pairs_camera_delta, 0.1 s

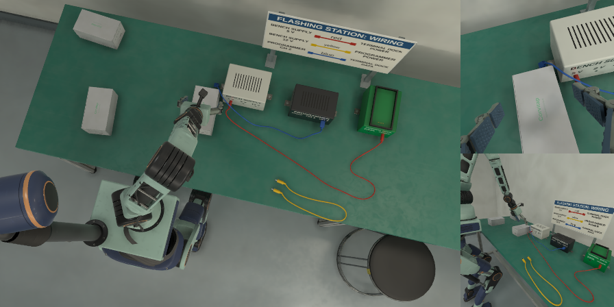R -103 -193 1517, 11 -37 92, 98 17 -5, 119. Base. Camera 2317, 0 -20 -98

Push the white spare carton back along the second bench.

position x=-1 y=+2 z=+19 rotation rx=+0.0 ry=-0.5 rz=+0.1 | base forward=+0 left=+0 turn_left=+0.0
